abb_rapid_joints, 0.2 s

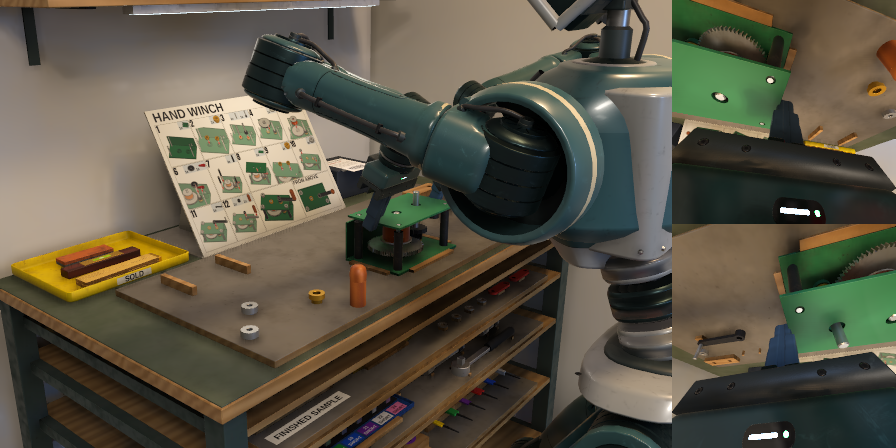R joints 107 55 -110 132 -110 77 -101, 413 -203 101, 39 -5 -92, 0 100 -5, 0. L joints 107 13 -107 114 -102 77 -76, 413 3 102, 38 3 -92, -4 100 2, 0. Torso joints 344. Base. Camera -303 941 490, 61 -72 -32, -76 -65 0
T_ROB_R: MoveAbsJ [106.9,55.0,-110.1,131.9,-110.1,76.9,-100.7], vmax, fine, tool0;
T_ROB_R: g_MoveTo 0.0;
T_ROB_L: MoveAbsJ [107.4,13.5,-107.3,113.9,-102.1,77.0,-75.6], vmax, fine, tool0;
T_ROB_L: g_MoveTo 0.0;
Set_torso [344.3];
Set_base [0.0,0.0,0.0];

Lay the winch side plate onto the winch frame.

T_ROB_R: MoveAbsJ [106.2,54.6,-110.4,132.2,-111.0,74.8,-100.1], vmax, fine, tool0;
T_ROB_R: g_MoveTo 0.4;
T_ROB_L: MoveAbsJ [106.6,12.9,-107.3,114.1,-103.9,75.5,-74.5], vmax, fine, tool0;
T_ROB_L: g_MoveTo 0.4;
Set_base [0.1,0.1,0.0];
